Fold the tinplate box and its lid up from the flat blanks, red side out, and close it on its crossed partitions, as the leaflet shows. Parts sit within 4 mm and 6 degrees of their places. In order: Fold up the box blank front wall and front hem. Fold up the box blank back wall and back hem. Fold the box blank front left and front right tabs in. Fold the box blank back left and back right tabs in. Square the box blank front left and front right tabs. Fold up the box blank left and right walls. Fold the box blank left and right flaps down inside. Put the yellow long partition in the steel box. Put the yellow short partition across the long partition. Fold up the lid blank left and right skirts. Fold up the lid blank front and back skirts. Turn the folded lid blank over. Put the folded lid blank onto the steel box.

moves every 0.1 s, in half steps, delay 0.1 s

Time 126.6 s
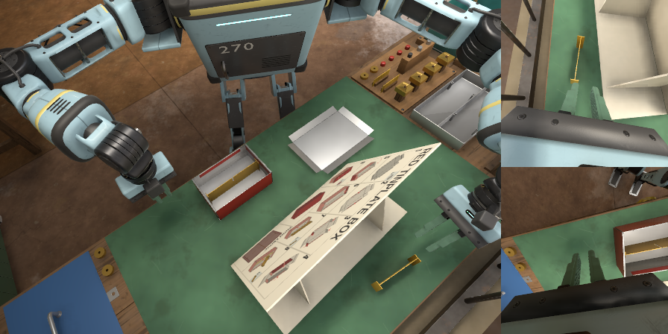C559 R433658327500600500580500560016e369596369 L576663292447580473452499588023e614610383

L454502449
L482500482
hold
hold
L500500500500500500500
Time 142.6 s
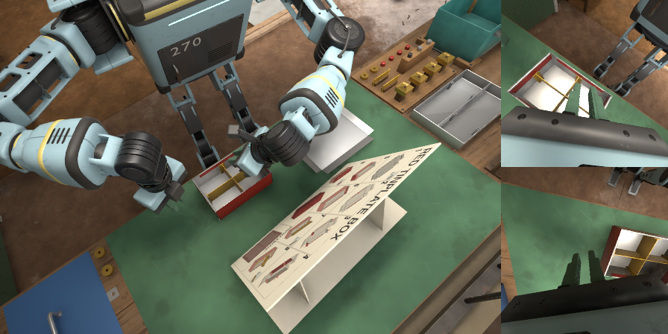C559 R447658325504600504550495587016e372597332 L481658356442576531549501587016e551617409

R612498559516516486500e576508483 L618504556484514482500e584476566
R608500558516516486500e577508489 L613504555484514482500e579472569
R607500556516516486500e578512493 L611504555484514482500
R608500558516516484500e578516497 L615504555484514482500
R610500557516516484510e572518499 L615504555482514482500
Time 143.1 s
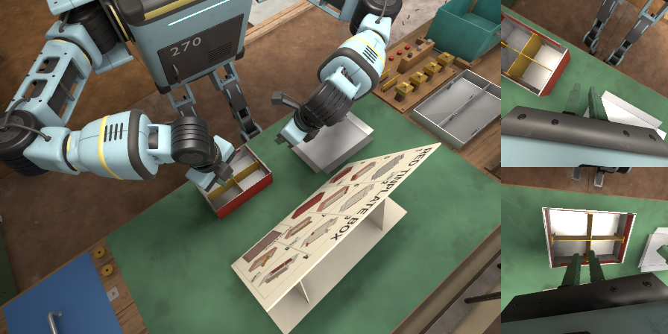C559 R477658340517597517561476576016e394600329 L512659371460589523560506580016e571611429

R608500560516516486500e579524505 L614506557484514482500
R608498558516516486500e578520509 L611502555483514480484
R608500558516516484500e574518513 L613504553483514480500
R608502558516516484500 L613506555484514482500
R609500555514516484500 L613504553482512482500
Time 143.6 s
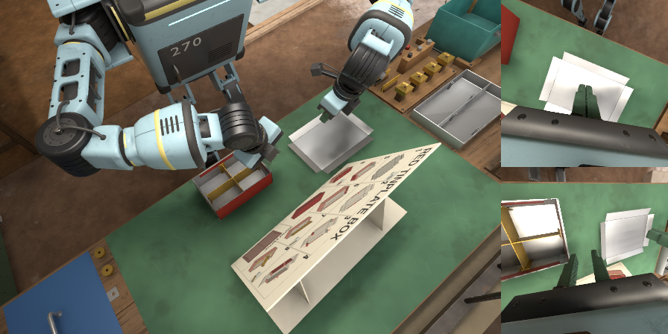C559 R504658355531591527566459563026e411605330 L540661384477596513570507571000e582607449

R601502552514516486500 L607514552482512482500
R560500533509510491500 L581548541484514482500
R521500510 L551576526486512482500
L524558511491508489500
L506520503
